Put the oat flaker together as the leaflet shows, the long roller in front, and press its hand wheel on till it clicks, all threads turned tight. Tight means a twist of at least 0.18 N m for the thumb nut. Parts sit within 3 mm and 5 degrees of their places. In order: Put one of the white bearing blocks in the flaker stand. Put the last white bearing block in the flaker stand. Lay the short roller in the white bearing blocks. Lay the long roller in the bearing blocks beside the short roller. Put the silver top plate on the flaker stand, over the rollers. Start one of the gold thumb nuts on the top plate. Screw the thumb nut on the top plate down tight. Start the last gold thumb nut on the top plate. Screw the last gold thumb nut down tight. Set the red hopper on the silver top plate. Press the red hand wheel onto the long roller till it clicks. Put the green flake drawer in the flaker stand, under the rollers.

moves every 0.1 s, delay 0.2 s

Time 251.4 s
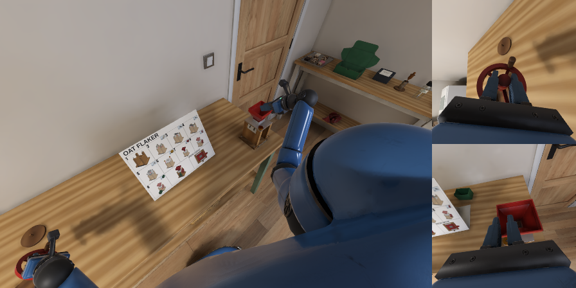C552 R561638419450564558575499566017e564636318 L347678260421557522561576522026e460656205

B500473500
B500470500
B500467500
B500465500
B500463500
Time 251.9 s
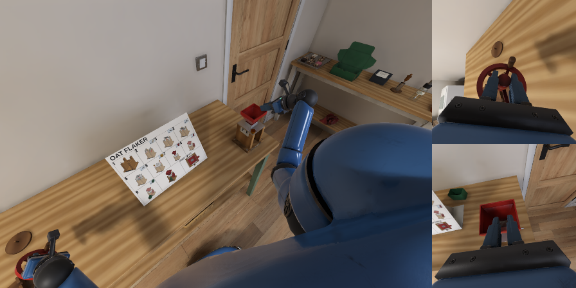C552 R561638419450564558575498566017e564636318 L347678260421557522561576522026e460656205

B500460500
B500458501
B500456501
B500454500
B500452500
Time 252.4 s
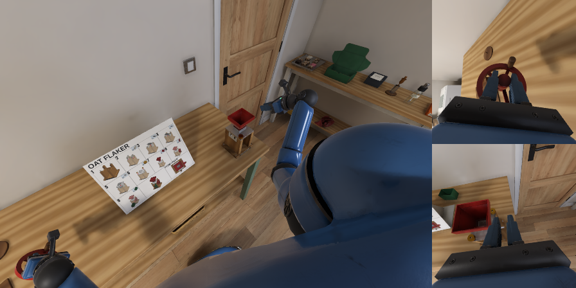C552 R561638419450564558575498566017e564636318 L347678260421557522561576522026e460656205

B500450500
B501448500
B501447500
B500446500
B500445500
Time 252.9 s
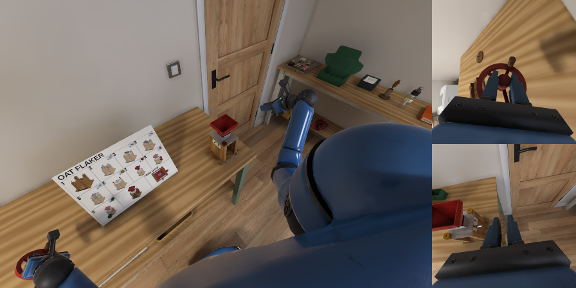C552 R561638419450564558575498566017e564636318 L347678260421557522561576522026e460656205

B500444501
B500443501
B500441500
B500441500
B500440500
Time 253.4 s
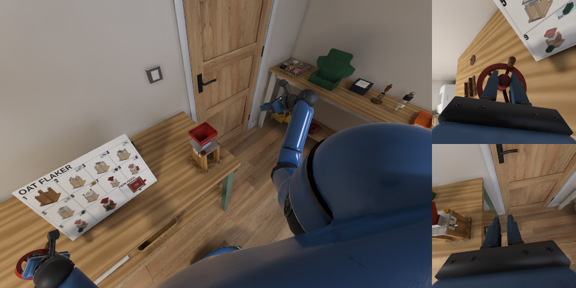C552 R561638419450564558575499566017e564636318 L347678260421557522561576522026e460656205

B500440500
B500440500
B500440501
B500440501
B500440500
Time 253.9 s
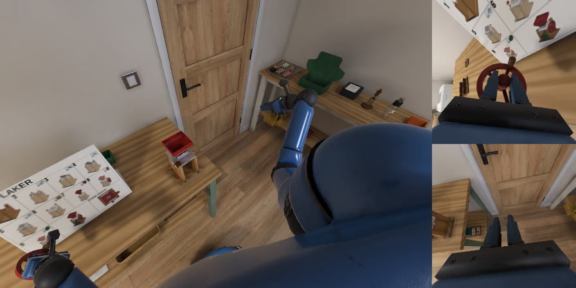C552 R561638419450564558575499566017e564636318 L347677260421557522561576522026e460656205

B500441500
B501441500
B501442500
B500442500
B500443501
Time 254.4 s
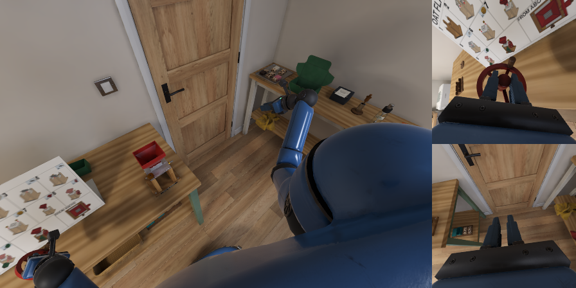C552 R561638419450564558575499566017e564636318 L347677260421557522561576522026e460656205

B500445501
B500446500
B500447500
B500449500
L500500500 B500451500
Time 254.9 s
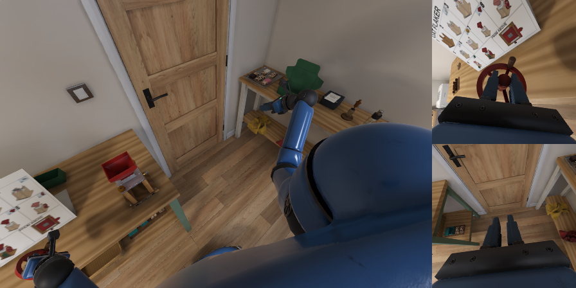C552 R561638419450564558575499566017e564636318 L347677260421557522561576522026e460656205

B500452500
B500454500
B500456500
B500458500
B500460501
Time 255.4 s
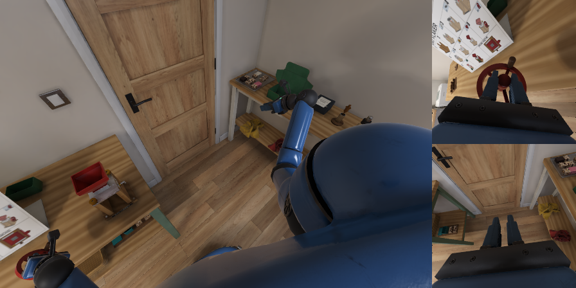C552 R561638419450564558575499566017e566636319 L347678260421557522561576522026e462656206

B500463501
B500465500
B500468500
B500470500
B500473500
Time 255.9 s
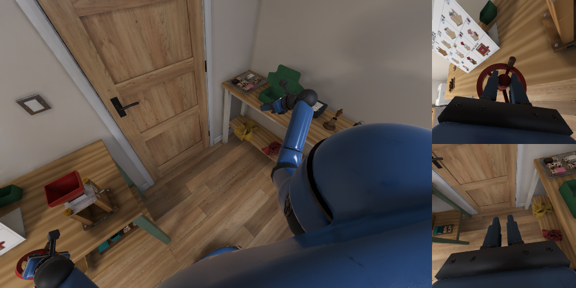C552 R561638419450564558575499566017e564636318 L347677260421557522561576522026e460656205

B500475500
B500478500
B500481500
B500484500
B500487500
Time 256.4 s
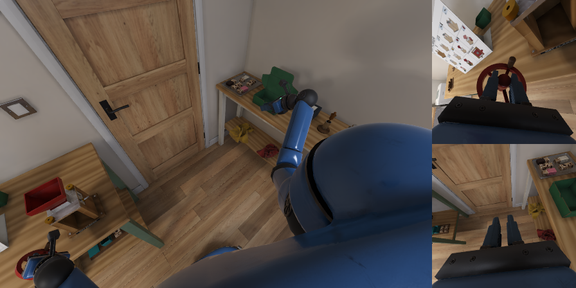C552 R561638419450564558575499566017e564636318 L347677260421557522561576522026e460656205

B500490500
B500493500
B500496500
hold
hold
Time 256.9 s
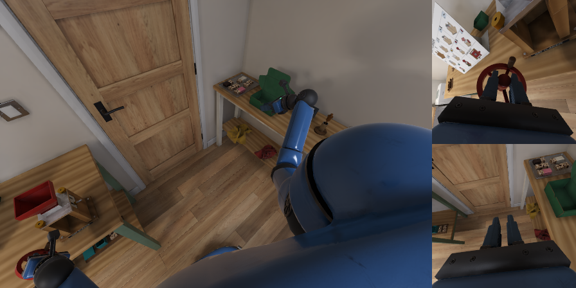C552 R561638419450564558575499566017e564636318 L347677260421557522561576522026e460656205

L506493504500502500500
L513483511500503500500
L523473518497505501500
L530464523494507502500
L532461525493508502500
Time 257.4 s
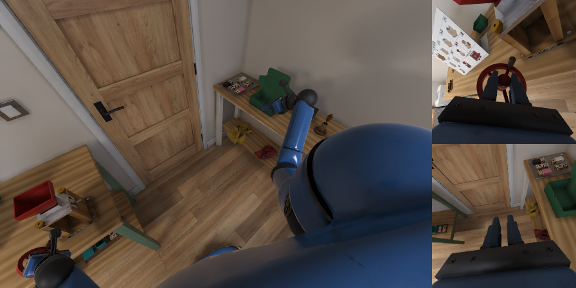C552 R561638419450564558575498566017e564636318 L351673264422558524562576520026e461655203

L532461526493507502500
L531461527494506502500
L531463530494506502500
L529470536493505503500
L526479542492505503500
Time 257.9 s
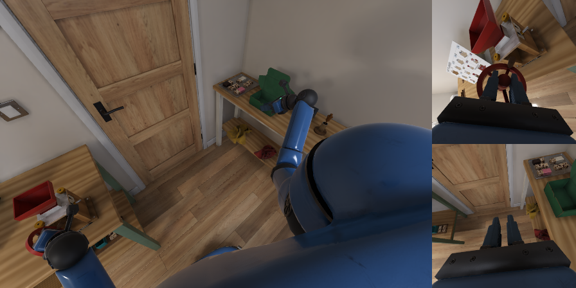C552 R561638419450564558575499566017e564636318 L367654276423558527561579504026e455656203

L517497546489504503500
L507514547486504504500
L497529543485504504500
L490537537485504504500
L486542532484504503500
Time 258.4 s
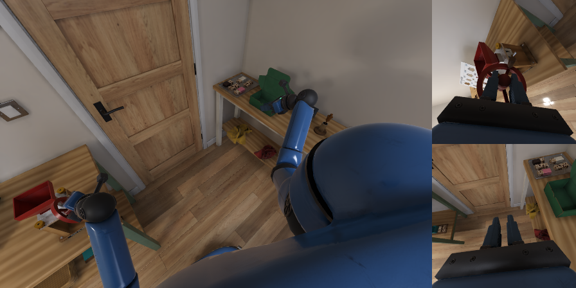C552 R561638419450564558575499566017e564636318 L377648299421558522555582483026e445656221

L485543530484504503500
L485541529485504502500
L486538526486505502500
L484530516490505501500
L482520505494504500500
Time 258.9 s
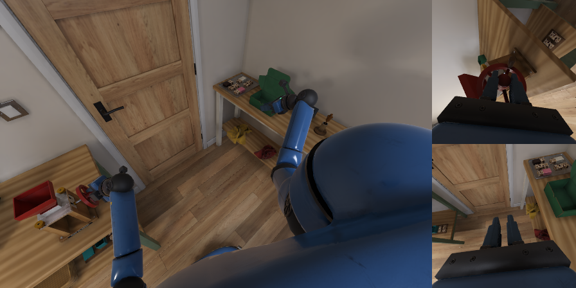C552 R561638419450564558575498566017e564636318 L370670317419558510549576456026e441653237

L484509496
L488502491
L493500493
hold
L500499500
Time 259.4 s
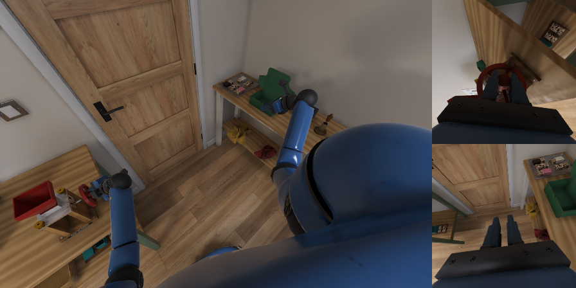C552 R561638419450564558575499566017e564636318 L362680320419558508546571446026e438651241

hold
hold
hold
hold
hold
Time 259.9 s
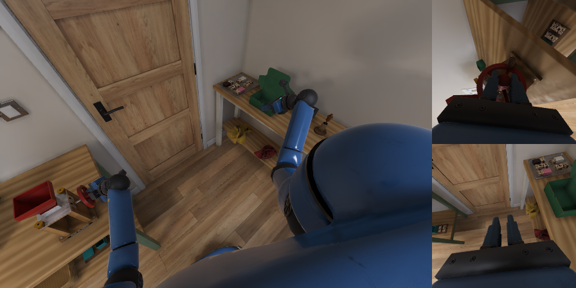C552 R561638419450564558575499566017e564636318 L361680319419558508546571446026e438652240

hold
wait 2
L498500497
L495500494500500501500
L494500493
L495500494
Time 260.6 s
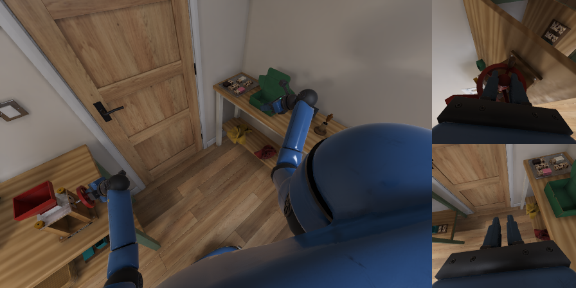C552 R561638419450564558575499566017e564636318 L361680318419558508545571446026e438652240

L495500495
L496499496
L497499498
L499499499
hold
